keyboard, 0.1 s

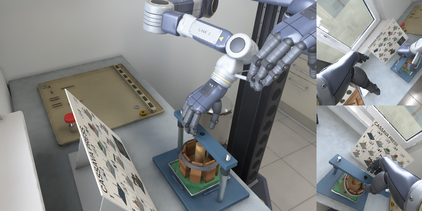R 122 516 598, 1 100 0, -87 0 -49, 44, tips 15 17 124, 21 77 126, 4 76 125, -12 76 121, -28 79 109. L 224 254 440, 0 100 0, 99 0 14, 96, tips 15 12 123, 21 -106 124, 4 -106 125, -13 -107 122, -28 -104 102. Base. Camera 725, 0 59 81, 100 1 0

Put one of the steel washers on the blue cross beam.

R> r1 s1
